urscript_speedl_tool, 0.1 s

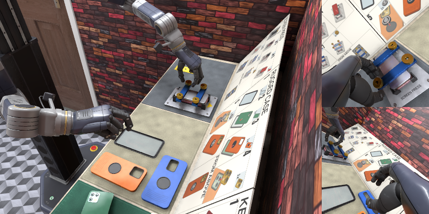R -132 492 469, 50 85 15, 81 -53 24, 37, tips 15 20 125, 24 73 125, 6 73 125, -10 40 66, -21 39 59. L 94 570 810, -1 100 0, -85 -1 53, 34, tips 15 -22 124, 24 -71 125, 6 -72 125, -10 -40 66, -21 -39 59. Base. Camera 635, -2 66 75, 100 3 0

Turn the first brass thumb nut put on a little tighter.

speedl(in_tool([0.000, 0.000, 0.000, 0.00, 0.00, 0.00]), a=5) # right
rq_move(156) # right
set_thumb([0.000, 0.000, 0.000]) # right
set_index([0.000, 0.000, 0.000]) # right
set_middle([0.000, 0.000, 0.000]) # right
set_ring([0.000, 0.000, 0.000]) # right
set_little([0.000, 0.000, 0.000]) # right
speedl(in_tool([-0.004, 0.000, 0.002, 0.02, -0.01, -1.51]), a=5) # left
rq_move(164) # left
set_thumb([0.000, 0.000, 0.000]) # left
set_index([0.000, 0.000, 0.000]) # left
set_middle([0.000, 0.000, 0.000]) # left
set_ring([0.000, 0.000, 0.000]) # left
set_little([0.000, 0.000, 0.000]) # left
set_base([0.000, 0.000, 0.00])
